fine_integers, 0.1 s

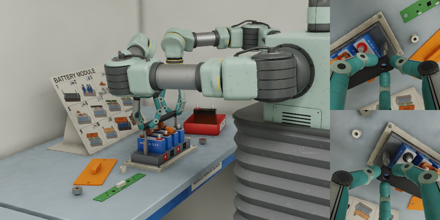R 579 -141 1001, 0 0 -100, -14 99 0, 22, tips 0 -16 146, 18 10 147, -17 10 147. L 550 59 1000, -1 0 -100, -14 99 0, 22, tips 0 17 146, 18 -11 146, -17 -10 147. Base. Camera -409 1163 1392, 60 -76 -23, -79 -62 -2
57937,-14140,100082,-2282,31332,60,2154,0,-1609,14618,1767,1017,14671,-1718,992,14668,55043,5921,99954,2214,-31260,53,2211,0,1667,14615,1781,-1058,14632,-1707,-1002,14657,0,0,0

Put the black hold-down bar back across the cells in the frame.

57883,-14078,99441,-2300,31321,59,640,0,-913,14318,449,502,14127,-337,560,14066,55042,5897,99321,2211,-31259,62,711,0,861,14300,489,-617,14041,-419,-475,14061,15,2,1
